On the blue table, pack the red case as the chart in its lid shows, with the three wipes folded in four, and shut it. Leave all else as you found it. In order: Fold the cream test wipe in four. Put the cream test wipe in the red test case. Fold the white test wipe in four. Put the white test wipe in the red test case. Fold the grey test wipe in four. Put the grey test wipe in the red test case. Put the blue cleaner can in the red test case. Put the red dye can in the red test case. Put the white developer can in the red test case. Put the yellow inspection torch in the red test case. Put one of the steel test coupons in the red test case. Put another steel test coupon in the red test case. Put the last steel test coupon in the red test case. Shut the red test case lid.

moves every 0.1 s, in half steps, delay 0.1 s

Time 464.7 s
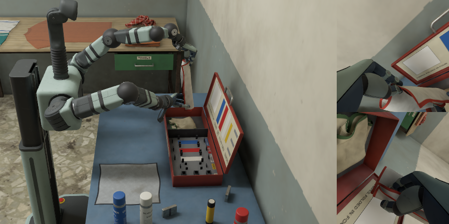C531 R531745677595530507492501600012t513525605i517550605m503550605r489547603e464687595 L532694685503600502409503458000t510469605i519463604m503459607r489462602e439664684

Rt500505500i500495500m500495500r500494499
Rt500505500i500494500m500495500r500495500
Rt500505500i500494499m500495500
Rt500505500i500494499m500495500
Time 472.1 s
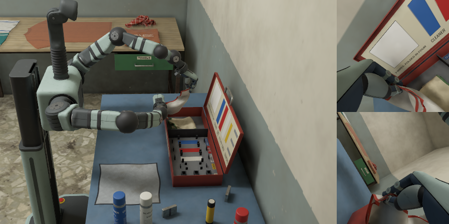C531 R494748680511572568481434573000t512533605i521539605m503542606r489539603e465705571 L533732687495600499403495477000t509469605i519463604m503459607r489462602e444667700

R470500512509498505500 L479514498498502505500
R472498511509496505500 L480514500498502505500
R472500511507498506500 L482516499498500505500
R474500510507498506500 L482516499498500505500
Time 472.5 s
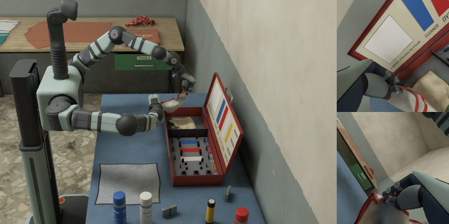C531 R488748682506568573482429568000t512533605i521539605m503542606r489539603e466708571 L529735687491600498403490478000t509469605i519463604m503459607r489462602e443667702

R473500508506498504500 L482514499500502504500
R476498509506498504500 L484512499500502504500
R479498507506498504500 L484510499
R486500504 L489508501
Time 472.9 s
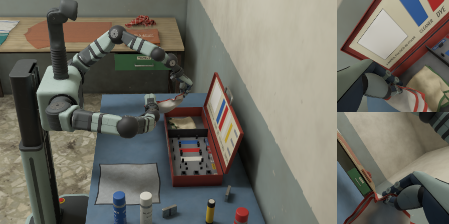C531 R482748684503565576484425564000t512533605i521539605m503542606r489539603e466711571 L526739686487599497403487479000t509469605i519463604m503459607r489462602e443667704

hold
hold
hold
hold
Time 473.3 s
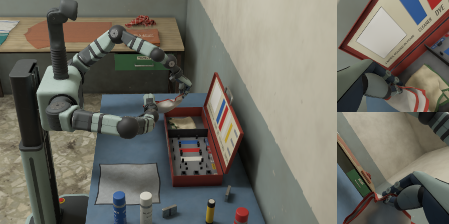C531 R481748685502564577484424564000t512533605i521539605m503542606r489539603e466711571 L525739686487599497403487479000t509469605i519463604m503459607r489462602e443666704

hold
R498500501 L497500499
R498504505 L497504499
R497506508 L497510499
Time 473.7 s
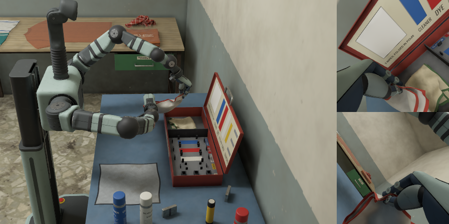C531 R482749685502564577484424564000t512533605i521539605m503542606r489539603e466712571 L525740686487599497403487479000t509469605i519463604m503459607r489462602e443666704

R497506508 L496510502
R496506506 L496510502
R496506506497502499500 L496510500
R496508506 L497510499
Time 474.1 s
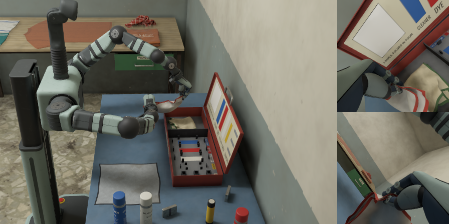C531 R481750686503564577484425564000t512533605i521539605m503542606r489539603e466713573 L525742686487599497403487479000t509469605i519463604m503459607r489462602e443667705

R498508505 L497510499
R498508505 L498510501
R498506505 L498510501
R498506505 L496510500
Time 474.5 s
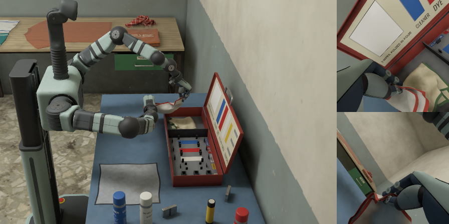C531 R481752688503565576484425565000t512533605i521539605m503542606r489539603e467713574 L525745686487599497403487479000t509469605i519463604m503459607r489462602e444668705

R497508503498500501500 L496510500499500503500
R497510503 L497508499
R497510503497500499500 L497508499
R498510501 L497508499
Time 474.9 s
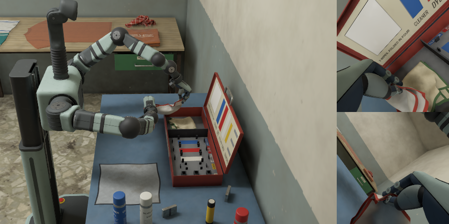C531 R481755688503566575485426565000t512533605i521539605m503542606r489539603e467714575 L525747686486599497403485479000t509469605i519463604m503459607r489462602e445669705

R497508499499502498500e499512498 L496506502
R497508499 L496506502
R498508496497500499500 L497506499
R497510495 L497504499
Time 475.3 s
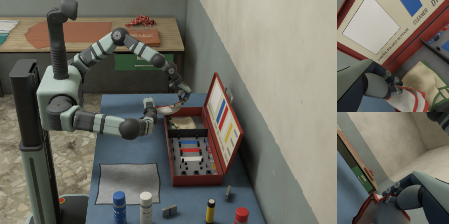C531 R481757688504566575485427566000t512533605i521539605m503542606r489539603e467716575 L525749686486599497403485479000t509469605i519463604m503459607r489462602e446670705

R497508495497500499500 L498504501
R497508495
R499508494497500499500 L496502502
R499508494 L497502499501500502500
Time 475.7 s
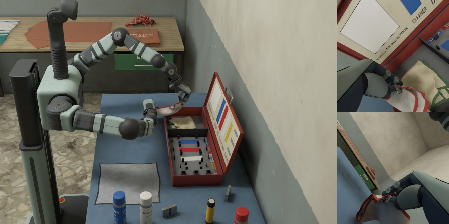C531 R481759687504568573484428568000t512533605i521539605m503542606r489539603e467716575 L525750686486599497403485479000t509469605i519463604m503459607r489462602e446670705

R498506492 L497502499
R498506492497502499500 L498502501
R498506492 L498502501
R498506492
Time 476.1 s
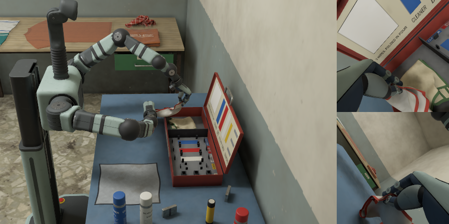C531 R482761685505569572484429569000t512533605i521539605m503542606r489539603e467716574 L525751686485599497404485479000t509469605i519463604m503459607r489462602e446671705

R498506492 L497502499498500501500
R500504491499500498500
R500504491497500499500 L498502501
R498506492497500499500
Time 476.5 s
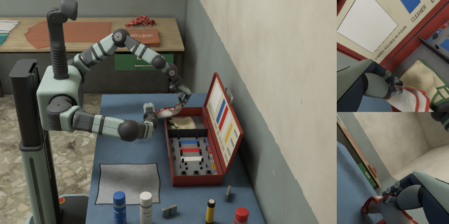C531 R482762683506569572484430569000t512533605i521539605m503542606r489539603e466716573 L525751686484599496404484479000t509469605i519463604m503459607r489462602e447671705

R498506492 L496500502
R498506490 L496500500
R498506490497500499500 L497502499
R500504491
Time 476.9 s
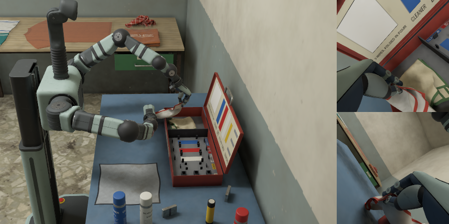C531 R482764681506570571484431570000t512533605i521539605m503542606r489539603e466716572 L525752686484599496404484479000t509469605i519463604m503459607r489462602e447671705

R500504491 L498500501501500502500
R498504492 L496500502
R498504492497500499500 L498502501
R498506492
